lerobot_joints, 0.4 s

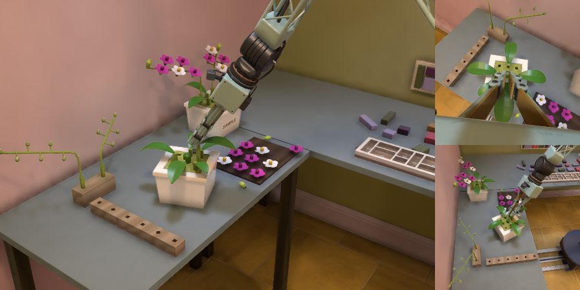R joints 4 38 112 86 14 -109, 907 24 195, 49 21 -85, 39 -92 0, 9. Torso joints 160. Camera 65 1077 921, 51 -71 -49, -81 -59 1
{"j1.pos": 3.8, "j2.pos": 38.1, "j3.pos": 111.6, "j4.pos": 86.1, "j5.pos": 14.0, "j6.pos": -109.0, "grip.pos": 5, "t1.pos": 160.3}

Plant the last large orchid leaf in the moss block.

{"j1.pos": 3.8, "j2.pos": 39.8, "j3.pos": 112.0, "j4.pos": 94.6, "j5.pos": 14.0, "j6.pos": -117.7, "grip.pos": 0, "t1.pos": 160.2}
